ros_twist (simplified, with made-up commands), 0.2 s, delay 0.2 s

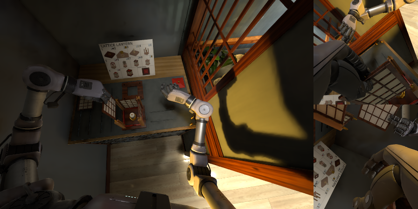R 540 -20 353, 91 36 -22, -34 93 11, 50, tips 15 14 124, 23 79 125, 5 79 125, -11 40 66, -27 38 60. L 384 285 400, 2 -5 -100, -22 97 -5, 0, tips 14 -38 123, 21 -53 125, 5 -53 124, -12 -43 56, -28 -40 50. Base. Camera 215 8 879, 36 5 -93, 13 -99 0

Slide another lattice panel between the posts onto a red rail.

right_twist: {linear: {x: 0.000, y: 0.000, z: 0.000}, angular: {x: 0.00, y: 0.00, z: 0.00}}
right_gripper: {position: 0.050}
right_thumb: {thumb_x: 0.000, thumb_y: 0.000, thumb_z: 0.000}
right_index: {index_x: 0.000, index_y: 0.000, index_z: 0.000}
right_middle: {middle_x: 0.000, middle_y: 0.000, middle_z: 0.000}
right_ring: {ring_x: 0.000, ring_y: 0.000, ring_z: 0.000}
right_little: {little_x: 0.000, little_y: 0.000, little_z: 0.000}
left_twist: {linear: {x: -0.001, y: -0.001, z: -0.025}, angular: {x: 0.00, y: 0.00, z: 0.00}}
left_gripper: {position: 0.000}
left_thumb: {thumb_x: 0.000, thumb_y: 0.000, thumb_z: 0.000}
left_index: {index_x: 0.000, index_y: 0.000, index_z: 0.000}
left_middle: {middle_x: 0.000, middle_y: 0.000, middle_z: 0.000}
left_ring: {ring_x: 0.000, ring_y: 0.000, ring_z: 0.000}
left_little: {little_x: 0.000, little_y: 0.000, little_z: 0.000}
cmd_vel: {linear: {x: 0.000, y: 0.000}, angular: {z: 0.00}}
